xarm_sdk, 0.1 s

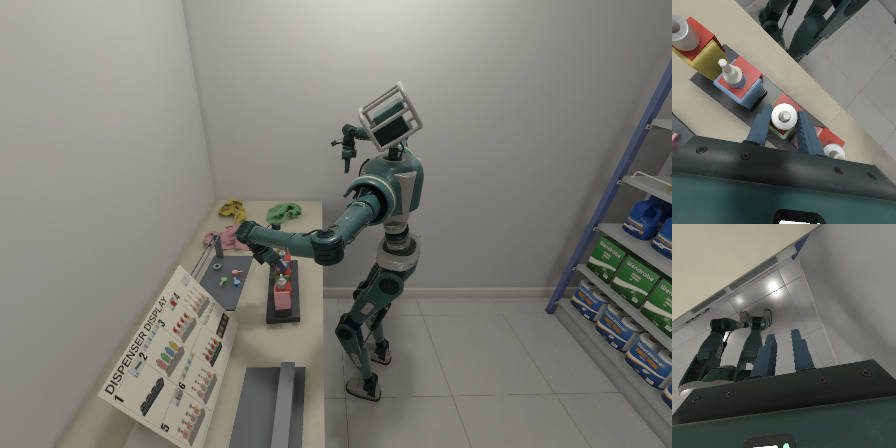R 332 -333 281, 0 0 -100, 18 -98 0, 22. L 305 413 166, -29 -44 -85, -84 55 0, 33. Base. Camera -207 1205 883, 31 -81 -50, -93 -38 4
right.set_servo_cartesian([332.4, -333.0, 281.4, -179.9, -0.3, 10.3])
right.set_gripper_position(167)
left.set_servo_cartesian([304.5, 412.9, 166.1, 179.9, -31.9, -123.1])
left.set_gripper_position(257)
base.move(0.0, 0.0, 0.0)

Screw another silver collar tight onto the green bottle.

right.set_servo_cartesian([332.5, -332.9, 281.4, -179.9, -0.3, 10.3])
left.set_servo_cartesian([305.5, 413.6, 165.1, 179.9, -31.9, -143.1])
left.set_gripper_position(217)
